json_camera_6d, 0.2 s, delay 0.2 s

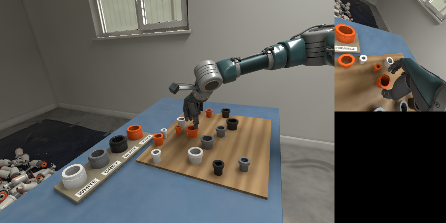R 95 38 727, 8 91 40, -25 -37 89, 56, tips 15 11 125, 24 82 126, 6 82 125, -10 40 67, -22 39 60. Base. Camera 406, -9 -91 -40
{"arm": {"position": [0.095, 0.038, 0.727], "rotation": [-0.964, 0.174, -0.200, -0.252, -0.368, 0.895], "gripper": 0.056, "thumb": [0.015, 0.011, 0.125], "index": [0.024, 0.082, 0.126], "middle": [0.006, 0.082, 0.125], "ring": [-0.010, 0.040, 0.067], "little": [-0.022, 0.039, 0.060]}, "base": [0.000, 0.000, 0.000]}

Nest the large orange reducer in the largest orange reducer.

{"arm": {"position": [0.097, 0.048, 0.733], "rotation": [-0.964, 0.175, -0.198, -0.251, -0.369, 0.895], "gripper": 0.055, "thumb": [0.015, 0.012, 0.125], "index": [0.024, 0.082, 0.125], "middle": [0.006, 0.082, 0.125], "ring": [-0.010, 0.040, 0.067], "little": [-0.021, 0.039, 0.059]}, "base": [0.000, 0.000, 0.000]}
